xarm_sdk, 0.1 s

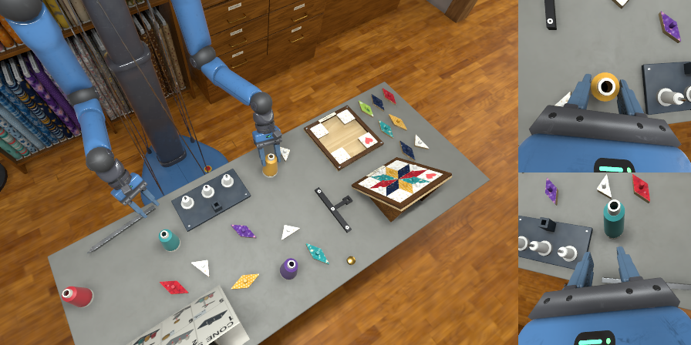R 516 -207 1007, 56 19 -81, 34 -94 1, 44. L 566 253 973, 53 -14 -83, -26 -97 0, 48. Base. Camera 1042 -123 2005, -39 27 -88, 54 84 1
right.set_servo_cartesian([516.1, -206.6, 1007.2, 179.5, -36.3, 19.9])
right.set_gripper_position(397)
left.set_servo_cartesian([565.5, 253.4, 973.2, -179.9, -33.6, -15.0])
left.set_gripper_position(434)
base.move(0.0, 0.0, 0.0)

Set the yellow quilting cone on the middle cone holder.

right.set_servo_cartesian([516.0, -206.7, 1007.2, 179.5, -36.3, 19.9])
left.set_servo_cartesian([563.0, 236.4, 1001.3, -180.0, -33.8, -17.1])
left.set_gripper_position(374)
base.move(0.0, 0.2, 0.0)
